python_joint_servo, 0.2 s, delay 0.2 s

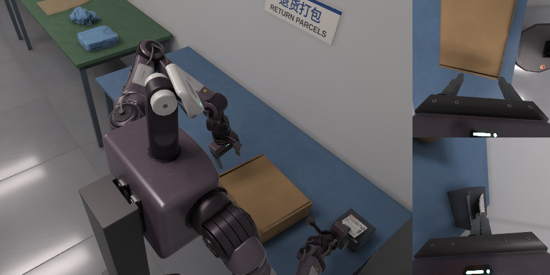R joints 11 45 -42 85 16 -20 -37, 630 -315 909, 91 -2 -41, 41 -1 91, 0. L joints 108 48 -124 122 -54 -11 66, 441 153 1010, 24 -14 -96, -97 2 -25, 82. Torso joints 845. Base. Camera -237 -498 2042, 46 55 -70, 78 -62 4
right.servo_j([0.194, 0.789, -0.727, 1.483, 0.271, -0.351, -0.654])
right.gripper.move(0.000)
left.servo_j([1.880, 0.845, -2.166, 2.131, -0.934, -0.195, 1.158])
left.gripper.move(0.082)
torso.move(0.845)
base.move(0.000, 0.000, 0.000)

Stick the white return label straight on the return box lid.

right.servo_j([0.220, 0.817, -0.740, 1.505, 0.238, -0.374, -0.623])
right.gripper.move(0.003)
left.servo_j([1.878, 0.856, -2.161, 2.117, -0.932, -0.177, 1.176])
left.gripper.move(0.079)
